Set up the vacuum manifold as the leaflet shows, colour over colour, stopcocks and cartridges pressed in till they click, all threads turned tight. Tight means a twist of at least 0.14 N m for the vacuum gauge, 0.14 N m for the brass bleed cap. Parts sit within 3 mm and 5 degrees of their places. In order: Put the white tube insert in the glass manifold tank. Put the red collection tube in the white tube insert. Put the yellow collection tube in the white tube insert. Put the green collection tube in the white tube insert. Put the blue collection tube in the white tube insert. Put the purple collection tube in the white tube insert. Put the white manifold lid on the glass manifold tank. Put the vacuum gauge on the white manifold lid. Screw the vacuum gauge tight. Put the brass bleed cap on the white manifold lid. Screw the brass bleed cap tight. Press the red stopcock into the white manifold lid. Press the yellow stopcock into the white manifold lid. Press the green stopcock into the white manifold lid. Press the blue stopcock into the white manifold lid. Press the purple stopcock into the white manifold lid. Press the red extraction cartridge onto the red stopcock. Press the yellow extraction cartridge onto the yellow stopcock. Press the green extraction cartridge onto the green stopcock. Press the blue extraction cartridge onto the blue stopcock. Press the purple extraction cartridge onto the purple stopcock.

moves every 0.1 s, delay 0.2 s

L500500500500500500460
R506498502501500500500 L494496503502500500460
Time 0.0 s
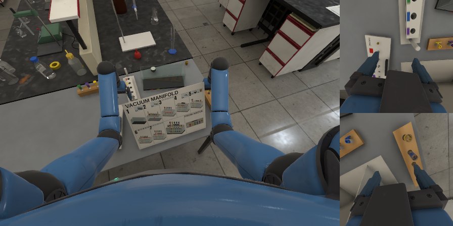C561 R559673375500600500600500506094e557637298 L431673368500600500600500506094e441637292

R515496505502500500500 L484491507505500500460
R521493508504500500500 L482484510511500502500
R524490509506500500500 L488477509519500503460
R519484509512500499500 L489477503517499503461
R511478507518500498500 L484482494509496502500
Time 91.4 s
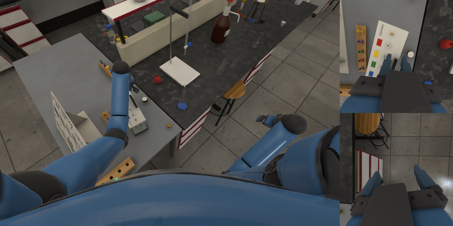C561 R630667324528588539581500442094e560652253 L437672383482596522577500563029e447636292

B512497503
B510498502
B507499501
B504499501
hold
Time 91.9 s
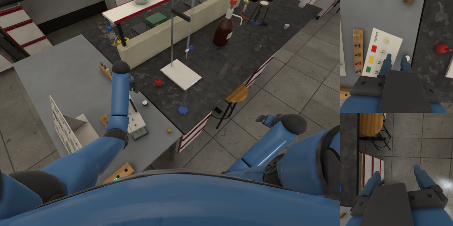C561 R630667324528588539581500442094e560652253 L437672383482596522577500563029e447636293

hold
L505492500499503499525
L511488502498506499500
L523503505497512498500
L534525508495518497500
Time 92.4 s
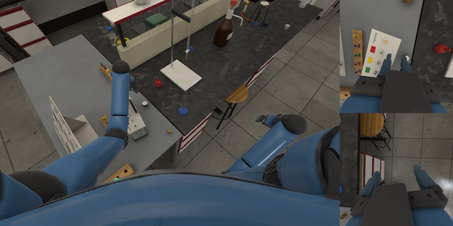C561 R630667324528588539581500442094e560652254 L438670383484596521579500562029e448636294

L537543509494520497500
L533553508494518497500
L522560504496512498500
L510559501499506499500
L503548499500502499500
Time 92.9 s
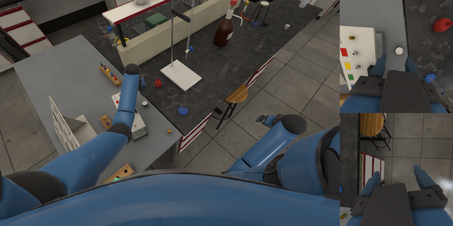C561 R630667324528588539581500442094e560652254 L454686387494599515594501535054e452633298

L500533500
L499518500
L500507500
hold
hold
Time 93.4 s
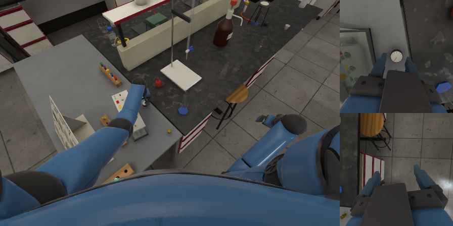C561 R630667324528588539581500442094e560652254 L457709387496599514595500530054e453629302

hold
L500509501
L500517502500501500500
L500519501
L500516501
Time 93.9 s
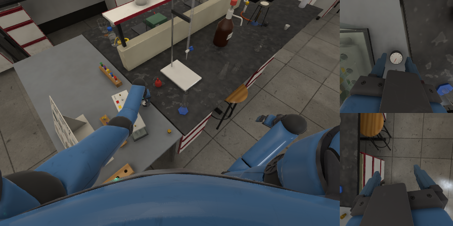C561 R630667324528588539581500442094e560652254 L457712388496599514595500530054e453628303

L500509500
hold
L500500499
hold
L500500500500500500460
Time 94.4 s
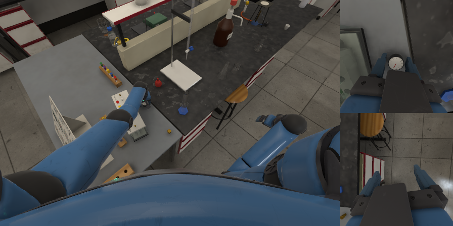C561 R630667324528588539581500442094e560652254 L457718388496599514595500530054e453623308

L500499500500500500460
L500499500500500500460
hold
L500499500500500500460
L500499500500500500490
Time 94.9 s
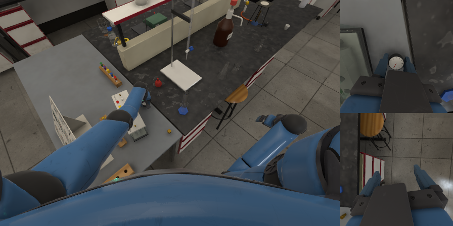C561 R630667324528588539581500442094e560652254 L457718387496599514595500530039e453624308

L500497500500500500490
L500486500500500500490
L500472500
L500457499
L500445499
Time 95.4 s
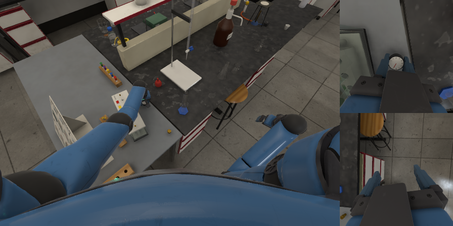C561 R630667324528588539581500442094e560652253 L457713388496599514595500530038e453626306

L497441499
L492442499
L482449498
L471458497499501500500
L458471495499502500500
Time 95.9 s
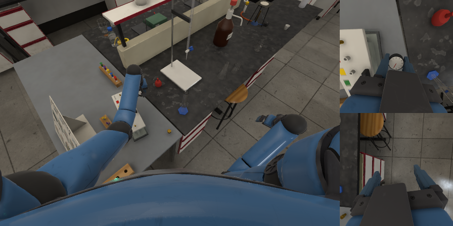C561 R630667324528588539581500442094e560652254 L454683387496599515596500529038e452632299

L449482494500502501500
L446492494
L451499494500501500500
L465506495500502500500
L481511498
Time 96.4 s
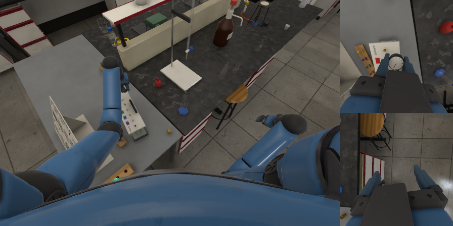C561 R630667324528588539581500442094e561652254 L430672385496599515596500527038e442632299

L493510499
L499507500
L500505500
L500503499
hold
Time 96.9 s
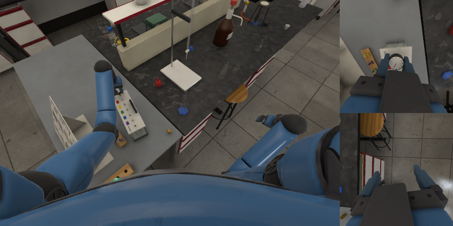C561 R630667324528588539581500442094e560652254 L422677384496599515597500525038e438633297

hold
hold
hold
hold
L501501501
L501503502499500500500
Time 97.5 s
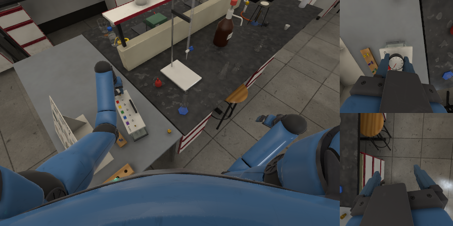C561 R630667324528588539581500442094e560652254 L422677383496599515597500525038e438633297

L500504502
L500505500
L500505499
L500505499
L500503500
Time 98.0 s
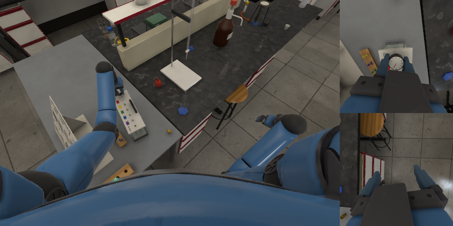C561 R630667324528588539581500442094e560652254 L422680384496599514597500525038e438632298

hold
hold
hold
L500500501
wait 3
L500500500
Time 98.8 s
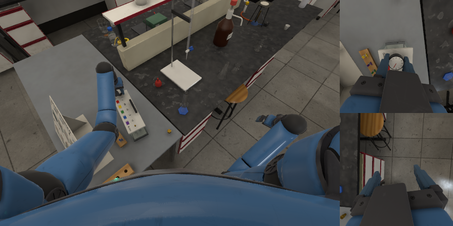C561 R630667324528588539581500442094e560652254 L422680384496599514597500525038e438632298

hold
hold
hold
L500500500500500500510
L500500500500500500509
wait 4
L500500500500498500500
L500501499498492499500
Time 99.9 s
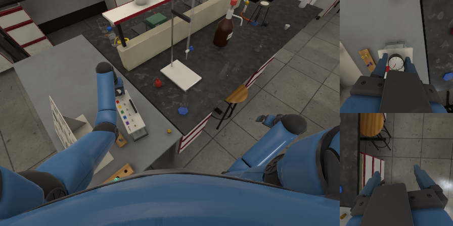C561 R630667324528588539581500442094e560652254 L422680384496599514597500525047e438632298

L500501499496484498500
L500500500495472498500
L500499500495462497500
L501499499496455496500
L500498499497450497500
